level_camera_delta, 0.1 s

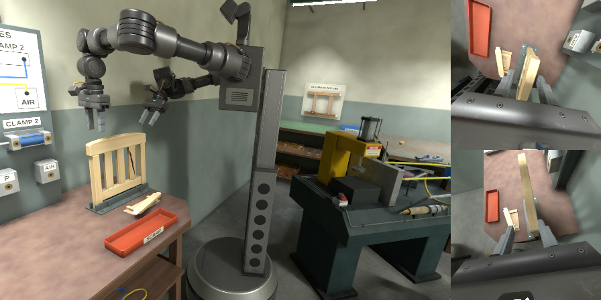R -345 216 1101, -29 75 -60, -90 0 44, 48. L -458 203 877, 0 100 0, -90 0 44, 47. Base. Camera 543, 2 28 96, 100 -7 0

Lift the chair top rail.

R501500499 L501500499500500500500 B501500489
